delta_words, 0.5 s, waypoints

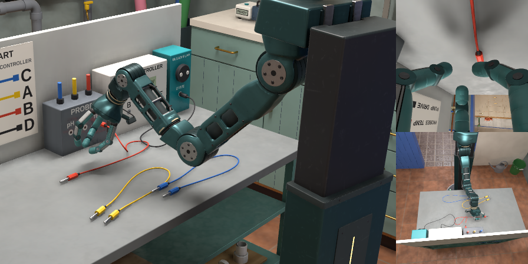R -284 770 1700, -50 82 -27, 15 -23 -96, 31, tips 0 -23 152, 21 12 152, -21 12 152. Base. Camera 849, 2 39 92, 100 -4 0

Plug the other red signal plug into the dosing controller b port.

R left 15 down 19 near 39 tipnear 1 ccw 17 tipright 4 close 1t500500500i500500500m500500500 B500500500
